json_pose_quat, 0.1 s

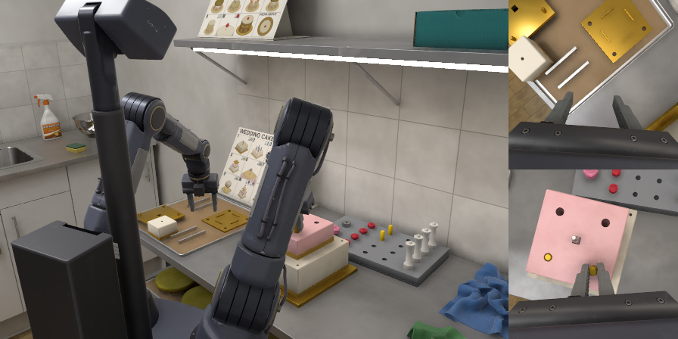R 472 -124 184, 35 0 -94, 0 -100 0, 12. L 545 241 141, 23 11 -97, 43 -90 0, 64. Base. Camera -572 -590 749, 82 47 -33, 48 -87 -3
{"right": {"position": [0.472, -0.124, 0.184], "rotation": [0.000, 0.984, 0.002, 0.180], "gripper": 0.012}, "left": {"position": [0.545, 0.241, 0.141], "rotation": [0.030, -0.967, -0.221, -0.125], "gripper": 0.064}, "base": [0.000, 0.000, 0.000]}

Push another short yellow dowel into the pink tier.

{"right": {"position": [0.472, -0.123, 0.178], "rotation": [0.000, 0.984, 0.001, 0.178], "gripper": 0.000}}
